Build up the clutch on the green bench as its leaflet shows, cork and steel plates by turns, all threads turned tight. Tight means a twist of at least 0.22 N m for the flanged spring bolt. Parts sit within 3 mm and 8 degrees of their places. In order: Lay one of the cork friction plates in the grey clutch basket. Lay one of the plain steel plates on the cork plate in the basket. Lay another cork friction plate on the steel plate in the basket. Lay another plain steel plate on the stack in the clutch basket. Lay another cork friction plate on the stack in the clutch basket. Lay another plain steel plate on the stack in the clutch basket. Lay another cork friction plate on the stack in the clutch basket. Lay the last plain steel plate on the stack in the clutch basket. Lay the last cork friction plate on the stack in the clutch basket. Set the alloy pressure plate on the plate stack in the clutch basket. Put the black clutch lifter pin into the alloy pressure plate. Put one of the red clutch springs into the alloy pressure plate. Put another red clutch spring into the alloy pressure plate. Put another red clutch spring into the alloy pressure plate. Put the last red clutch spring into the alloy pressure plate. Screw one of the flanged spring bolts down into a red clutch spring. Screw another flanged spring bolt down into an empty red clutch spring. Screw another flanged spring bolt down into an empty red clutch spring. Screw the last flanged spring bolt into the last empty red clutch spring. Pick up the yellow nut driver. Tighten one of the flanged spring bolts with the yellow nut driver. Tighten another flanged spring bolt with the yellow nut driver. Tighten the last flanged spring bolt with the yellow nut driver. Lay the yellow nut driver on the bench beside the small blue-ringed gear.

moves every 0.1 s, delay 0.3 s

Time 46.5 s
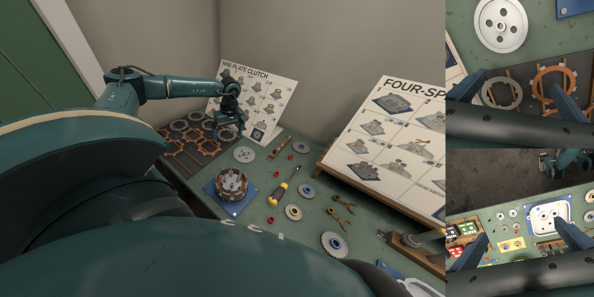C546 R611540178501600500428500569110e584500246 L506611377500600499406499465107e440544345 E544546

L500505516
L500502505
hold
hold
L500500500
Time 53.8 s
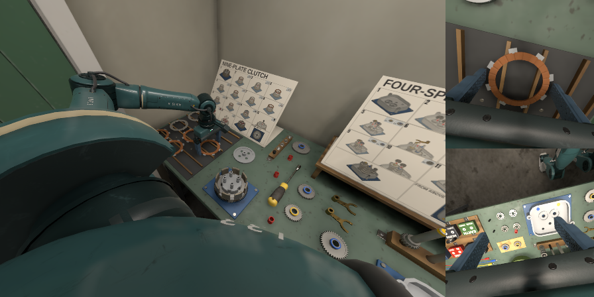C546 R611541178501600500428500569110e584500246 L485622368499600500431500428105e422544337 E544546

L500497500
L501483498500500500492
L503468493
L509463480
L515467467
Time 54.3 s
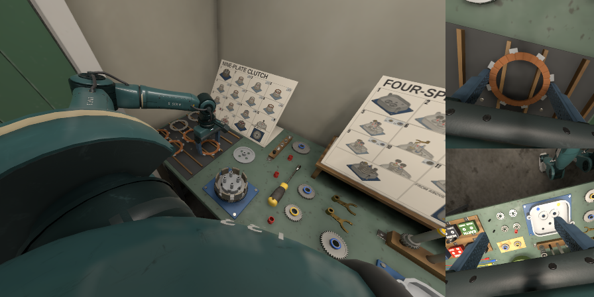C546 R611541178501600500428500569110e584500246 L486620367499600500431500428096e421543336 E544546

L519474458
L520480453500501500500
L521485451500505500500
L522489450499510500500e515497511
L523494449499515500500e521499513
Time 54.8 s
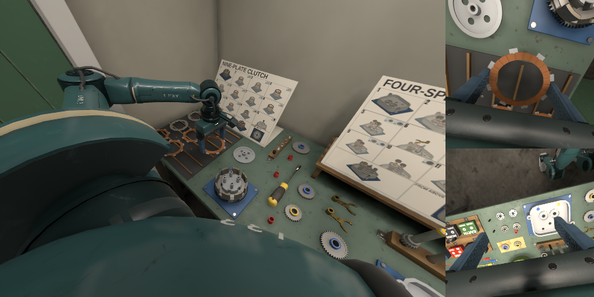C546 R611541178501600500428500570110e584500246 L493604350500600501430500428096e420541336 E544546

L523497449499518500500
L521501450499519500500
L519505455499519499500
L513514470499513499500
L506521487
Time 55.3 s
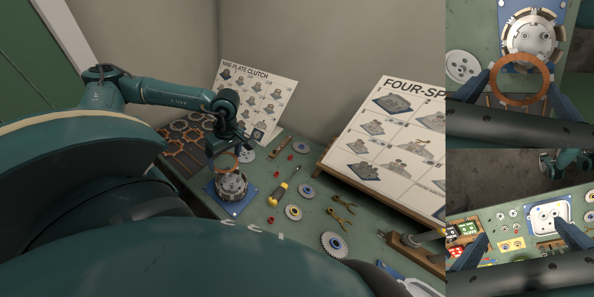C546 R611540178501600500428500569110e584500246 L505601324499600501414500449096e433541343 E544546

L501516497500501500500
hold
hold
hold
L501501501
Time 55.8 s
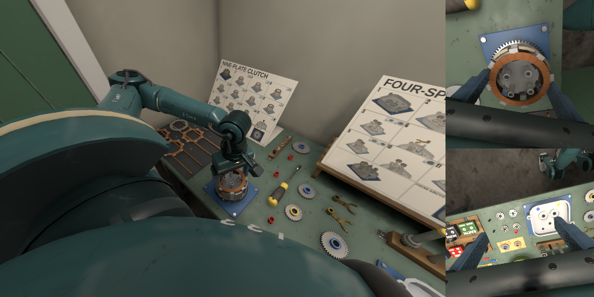C546 R611540178501600500428500569110e584500246 L508607315500600500408500460096e440545345 E544546

L501503501500500500510
L501502501500500500508
hold
L500500500
hold
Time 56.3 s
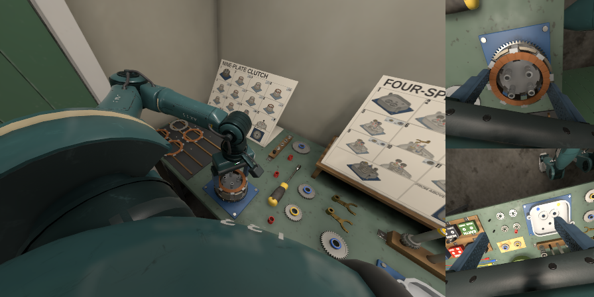C546 R611540178501600500428500569110e584500246 L508608316500600500408500460104e440545345 E544546

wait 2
L499486505500500500503
L497475513
L493480529
L489493543
L487500551500499500500
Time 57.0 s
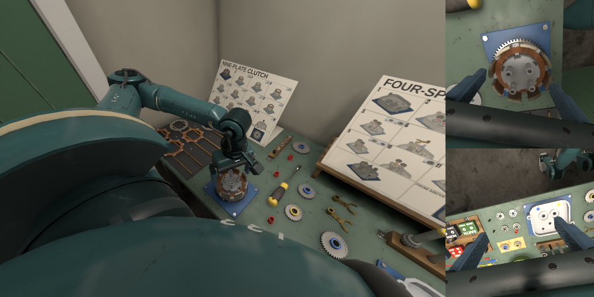C546 R611541178501600500428500569110e584500246 L507602320500600500408500460107e438543344 E544546

L487502553
L487504552500498500500
L487506552500496500500
L487509551501495500500e496498498
L487510551501494500500e500498500
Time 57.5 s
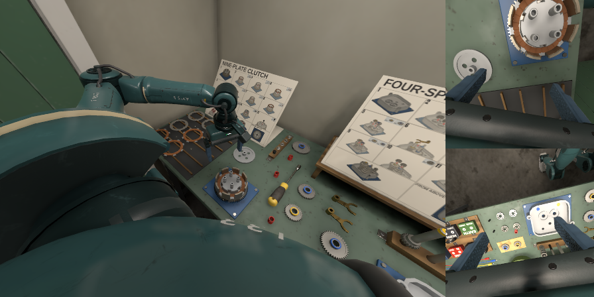C546 R611540178501600500428500569110e584500246 L501602343500600500409500458107e427541340 E544546

L487511551501494501500e504501502
L487511551501493500500e507501504
L487511551500493500500
L488511551500493500500
L488512550501494500500
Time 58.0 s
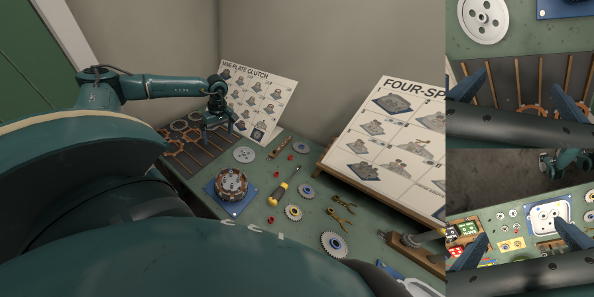C546 R611541178501600500428500569110e584500246 L494607370500600500414500449107e427541340 E544546

L488511550501493500500
L488511550501493500500
L488511549501494500500
L490510541501495500500
L493507531500496501500
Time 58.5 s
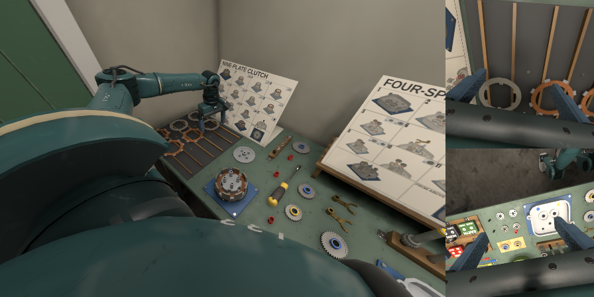C546 R611540178501600500428500569110e584500246 L488612397500600500421500438107e437544344 E544546

L497504516
L500501505501499500500
hold
hold
L501509500
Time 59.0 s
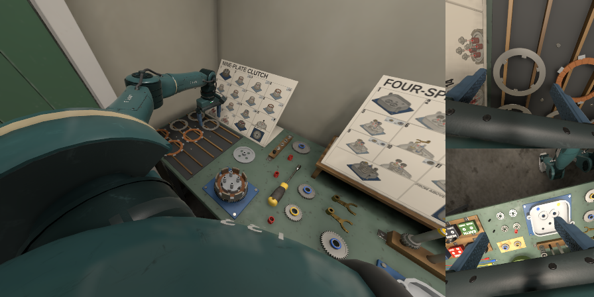C546 R611540178501600500428500569110e584500246 L484615410500600500425500434107e447547347 E544546

L502516499
L502517499
L500513500
L500508500
hold
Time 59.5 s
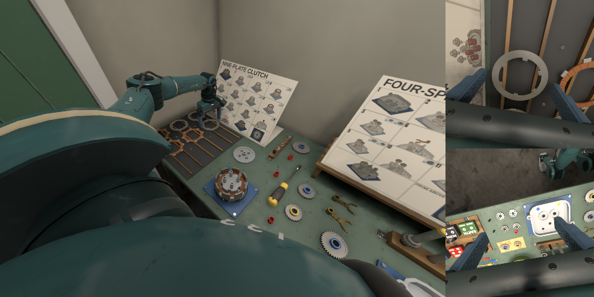C546 R611540178501600500428500569110e584500246 L485620410500600500425500434107e448549347 E544546

hold
L500499500500500500484
hold
hold
hold
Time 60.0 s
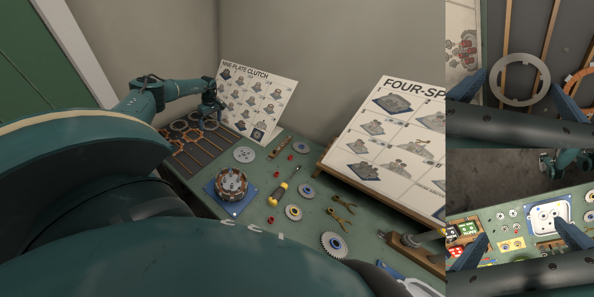C546 R611540178501600500428500569110e584500246 L485622410500600500425500434103e449549347 E544546

L500497500
L501483497
L502468491500500500492
L506467475
L510475458
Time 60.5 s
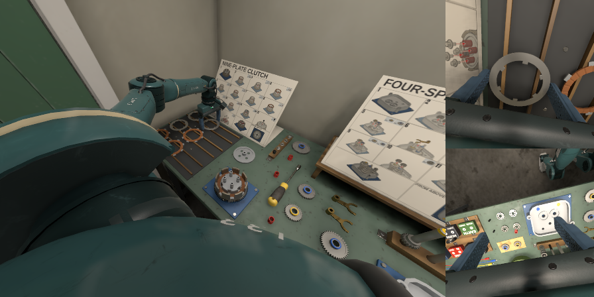C546 R611540178501600500428500569110e584500246 L485618409500600500425500434096e448548346 E544546

L513484448
L514488445
L514491444
L514491444
L514491444
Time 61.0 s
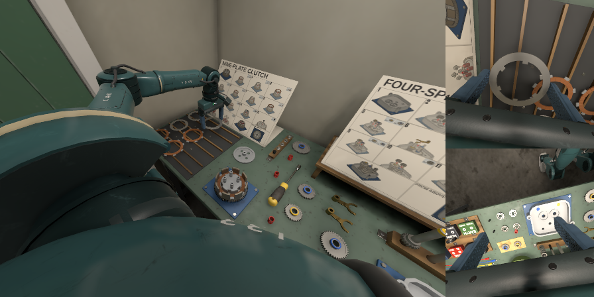C546 R611540178501600500428500570110e584500246 L490607389500600501425501434096e432542342 E544546

L515491444
L515492444e495496498
L514493444e499495500
L514493444499499500500
L514495443499498500500
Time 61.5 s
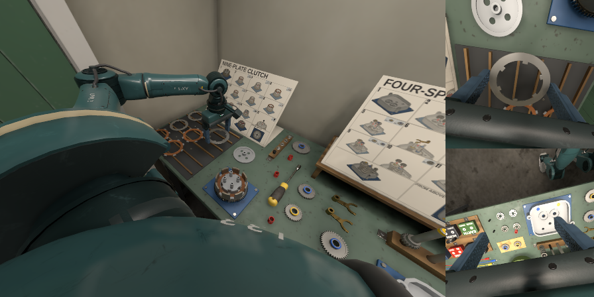C546 R611540178501600500428500570110e584500246 L497603360500600501425501434096e426541339 E544546

L515497443499497500500
L515499444499496500500
L514501445499495500500
L513505450499496500500
L508514467499497500500
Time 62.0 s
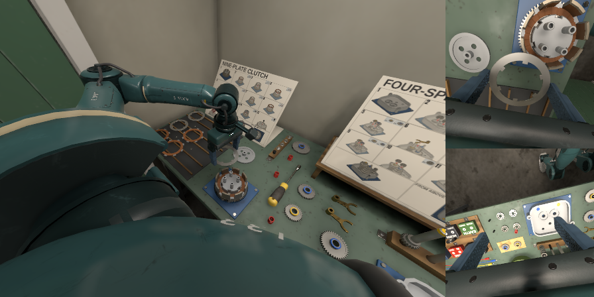C546 R611541178501600500428500569110e584500246 L505601331500600501428501431096e431541342 E544546

L503521485
L501516496
hold
hold
hold
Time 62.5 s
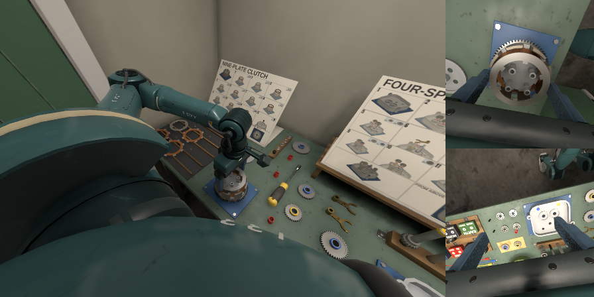C546 R611541178501600500428500569110e584500246 L508608316500600500431500427096e440545345 E544546

L500501500
L500503500500500500510
L500503500500500500508
hold
hold
hold
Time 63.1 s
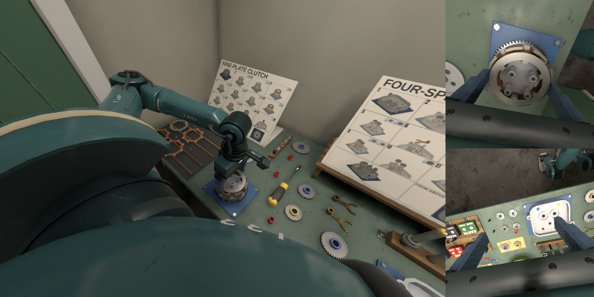C546 R611541178501600500428500569110e584500246 L508608316500600500431500427105e440546345 E544546

hold
L496486503500500500503e493490499
L490475507
L478480517
L466493527
L460500532
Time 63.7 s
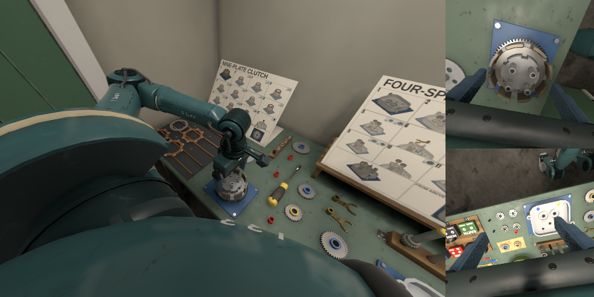C546 R611541178501600500428500570110e584500246 L506603317500600500431500428107e437542344 E544546

L459502532
L460504532
L460506532
L460509532
L460511531
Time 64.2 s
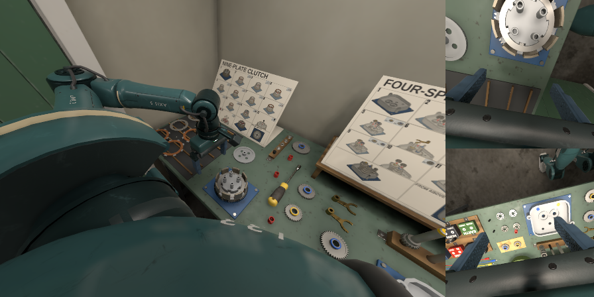C546 R611541178501600500428500569110e584500246 L487602333500600500431500427107e412539330 E544546

L460513531
L460513531e484499481
L461513531
L461513531
L461514531
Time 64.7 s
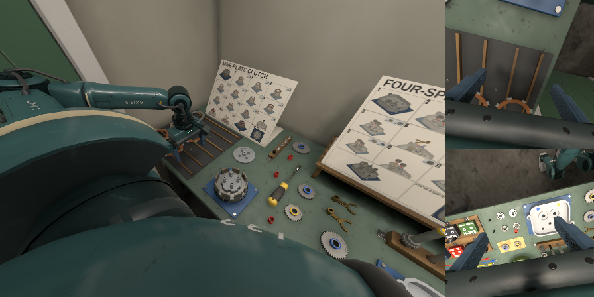C546 R611541178501600500428500569110e584500246 L466608349500600499431500427107e400536317 E544546

L462513530
L468510525
L476507518
L487504510
hold
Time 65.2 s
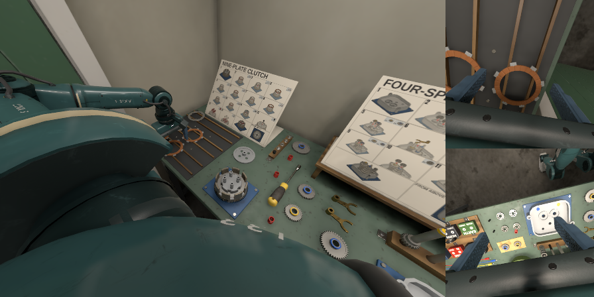C546 R611541178501600500428500569110e584500246 L445615366500600499431500428107e398535313 E544546

hold
hold
hold
L501508499
L501516499
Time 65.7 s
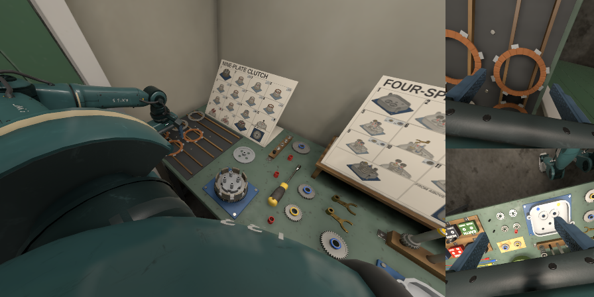C546 R611541178501600500428500569110e584500246 L443615367500600500431500427107e398535313 E544546

L500518500
L500514500500500500484
L500507500
L500502500
hold
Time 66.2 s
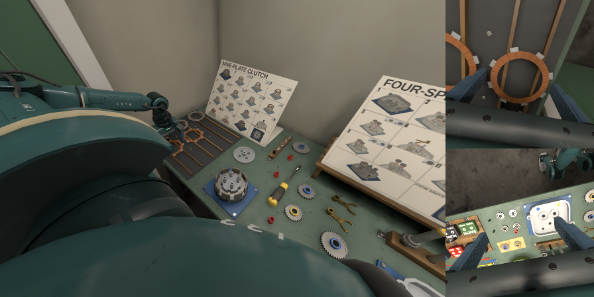C546 R611541178501600500428500569110e584500246 L443622367500600500431500428106e399536315 E544546

L500497500e497503497
L502483498500500500492
L507469495
L520467485
L533473475
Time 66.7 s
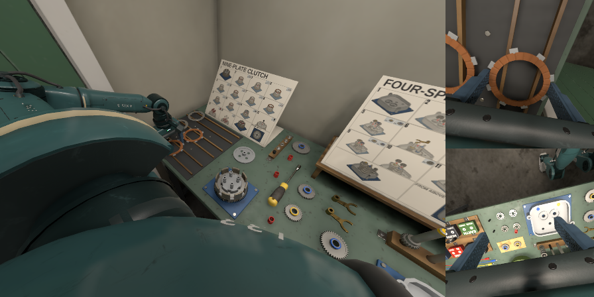C546 R611541178501600500428500569110e584500246 L443620367500600500431500428096e398536314 E544546

L540481468
L543487466
L544490466
L544490466
L544490465500501500500
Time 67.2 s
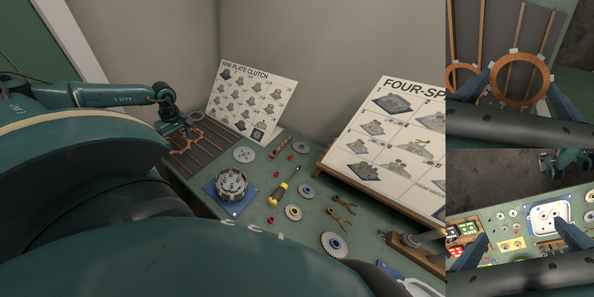C546 R611541178501600500428500569110e584500246 L462606352500600500431500427096e399535314 E544546

L543490465500502500500
L544491466500505499500
L544494466499509499500
L544497465499514500500e542507535
L544499465500518500500e550506535
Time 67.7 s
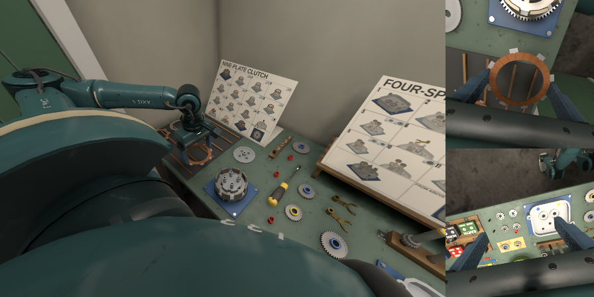C546 R611541178501600500428500569110e584500246 L483602336500600501429500430096e409538327 E544546

L544501466500520499500e554504532
L539505469499519500500e553506526
L525513480499513500500e538509514
L511520491
L502516498500501499500
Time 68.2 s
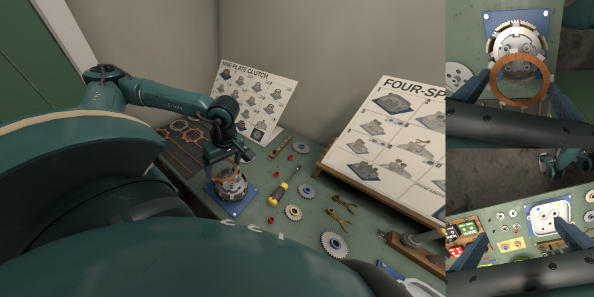C546 R611540178501600500428500570110e584500246 L507602317499600500409499458096e435541344 E544546

L500507500
hold
hold
L500501500
L500502500500500500510
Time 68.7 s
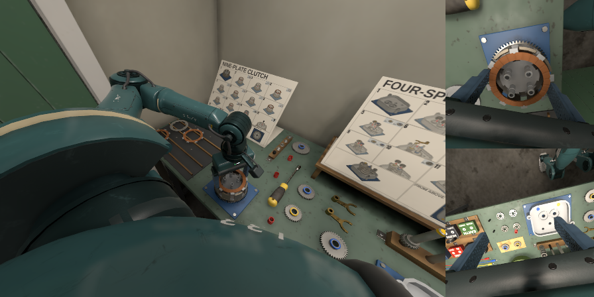C546 R611541178501600500428500569110e584500247 L508608316500600500408500460096e440545345 E544546

L500502500500500500508
hold
hold
hold
hold
L497486505500500500503
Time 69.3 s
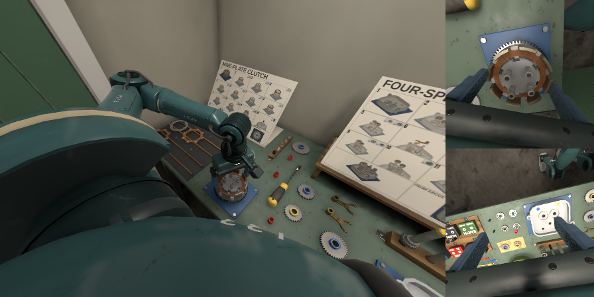C546 R611541178501600500428500569110e584500246 L508609316500600500408500460104e440545345 E544546

L492475512
L482480525
L473493537
L468500544
L468502545501499501500
L468503546503499502500
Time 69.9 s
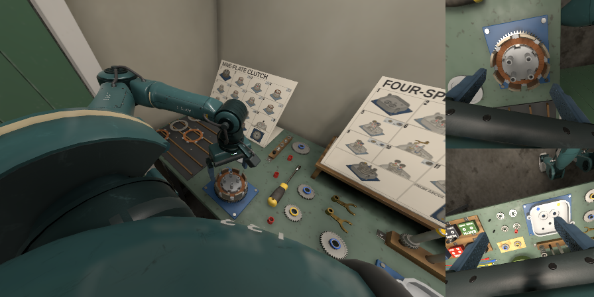C546 R611541178501600500428500569110e584500247 L503602323500600500408500460107e428542340 E544546

L468505546505499502500
L468507546506499503500
L468509546507499503500
L468509546508499504500
L468509545508499504500
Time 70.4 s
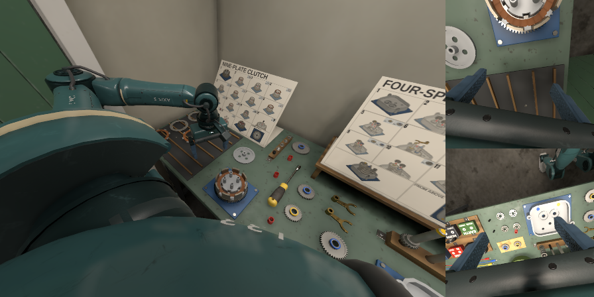C546 R611541178501600500428500569110e584500246 L484604349497600505409500458107e413539331 E544546

L468509545508499504500
L468509546508499503500
L468508546508499503500
L468508546508499504500
L468509545508499504500
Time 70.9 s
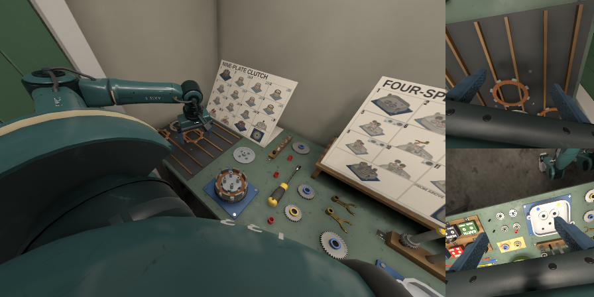C546 R611541178501600500428500570110e584500246 L469608371491598517410500457107e409538327 E544546

L468509545508499504500
L468508545508499504500
L470508544507499503500
L475507537506499503500
L482505528505500502500
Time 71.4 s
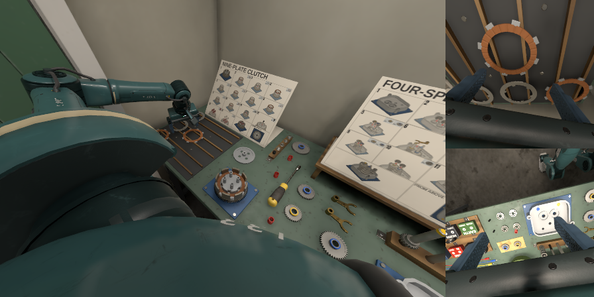C546 R611541178501600500428500569110e584500246 L452613395484594530411500455107e410539328 E544546

L490502515503500501500
L497501505
hold
L501500500
L501501500
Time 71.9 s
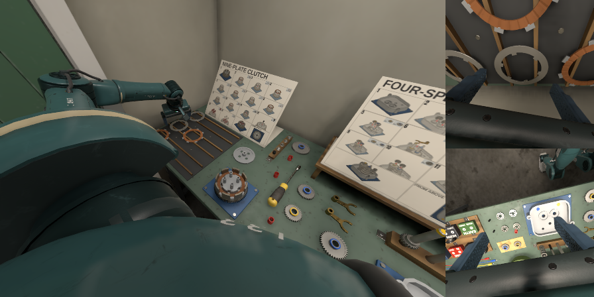C546 R611541178501600500428500570110e584500246 L442615410481591537411500454107e413541330 E544546

L501509500
L501518500
L500519500
L500515500500500500484
L500508500
hold
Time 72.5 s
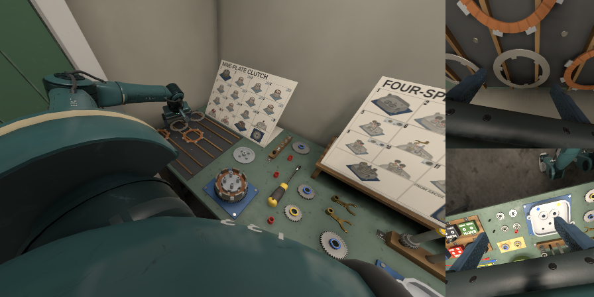C546 R611541178501600500428500569110e584500246 L442620410481591537411500454107e415542332 E544546

hold
L500498499
L502484497500500500492
L505469493
L515467481
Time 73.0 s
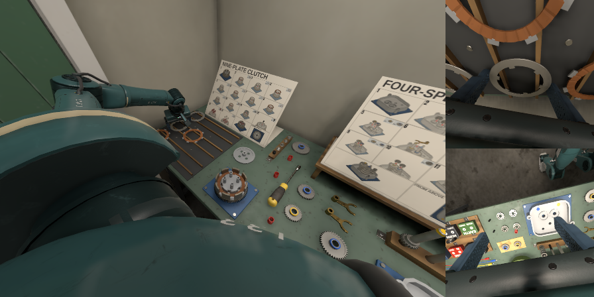C546 R611541178501600500428500569110e584500246 L442623410481591537411500454096e415543332 E544546

L524475467
L531484459
L532490456
L533492455
L533493455
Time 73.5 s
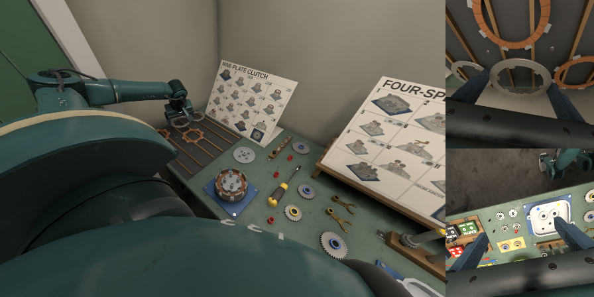C546 R611541178501600500428500570110e584500246 L453609395481590538411500454096e410539327 E544546

L534493455
L534494455
L533493455
L533493455
L533493455
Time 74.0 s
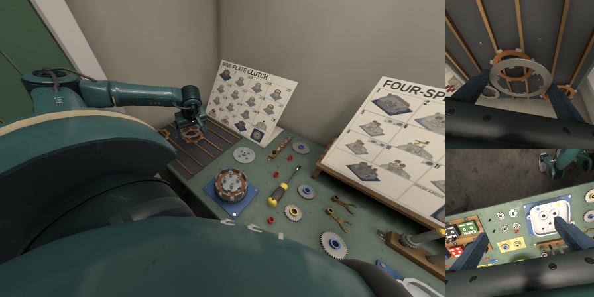C546 R611541178501600500428500569110e584500246 L470605372480590538411500454096e411539328 E544546

L533493456500499500500e527509520
L532494456500496500500e534508523
L532495455500492500500e543511525
L531497455499484500500e552517524
L529499456499476500500e558514522
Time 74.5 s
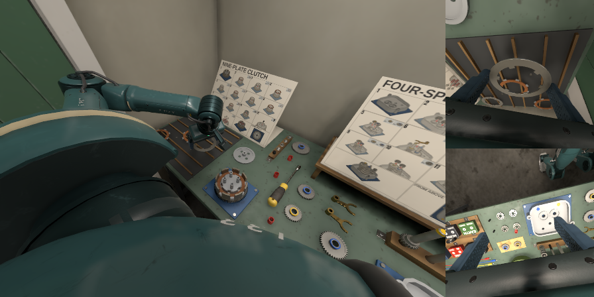C546 R611541178501600500428500569110e584500247 L487601348479590537413500451096e423543337 E544546

L526501460499471500500e559504517
L523502464500469500500e553493513
L521502466500468500500e546488509
L519503468500469500500e541486505
L517502473500474500500e532485503
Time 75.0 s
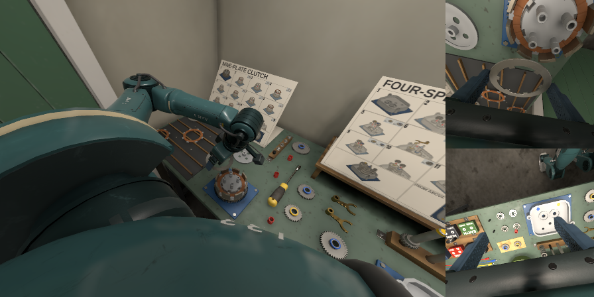C546 R611541178501600500428500569110e584500246 L501601327465590524444500417096e452547347 E544546

L513501480500480500500e523487501
L507501489500489500500
L502500496500496499500
hold
hold
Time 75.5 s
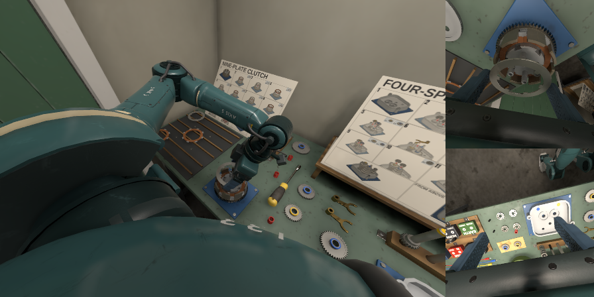C546 R611541178501600500428500569110e584500246 L508602316458590510476500403096e467541349 E544546

L500509500e502498500
L500517500e504497500
L500513500e504496500
Le501499500
L500500500
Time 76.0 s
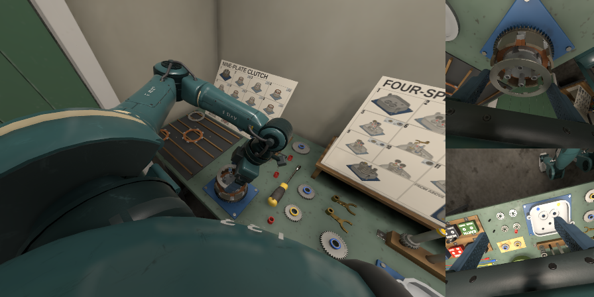C546 R611541178501600500428500570110e584500246 L508606316459591510476500403096e468540349 E544546

hold
hold
L500501500
L499503500500500500510
L499502500500500500508
L500501500
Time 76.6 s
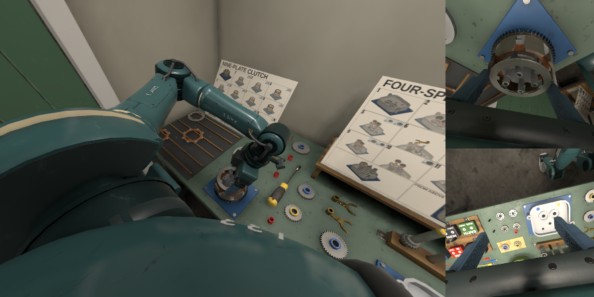C546 R611541178501600500428500570110e584500246 L508607316459591510476500403096e468540349 E544546

hold
hold
hold
L497487505500500500503
L492477512
L484481525
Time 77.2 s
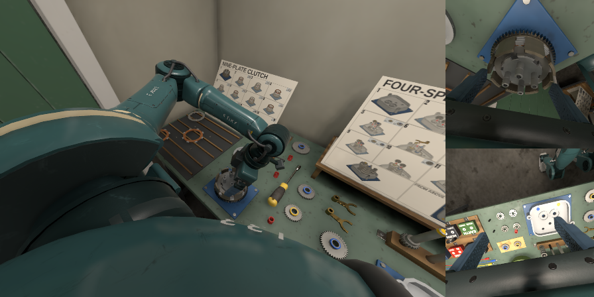C546 R611541178501600500428500569110e584500246 L508607316459591510476500403104e468540349 E544546

L476493537
L472500544500501501500
L472502545500502501500
L473504545500504500500
L473506545501507500500e465498490
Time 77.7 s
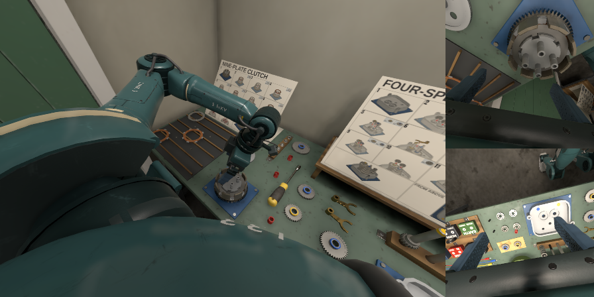C546 R611541178501600500428500569110e584500246 L500601328459591510476500403107e451537348 E544546

L473509545501510500500e469500490
L473511545501513500500e472500488
L473513544500514500500
L474513544500514500500
L474513544500514500500
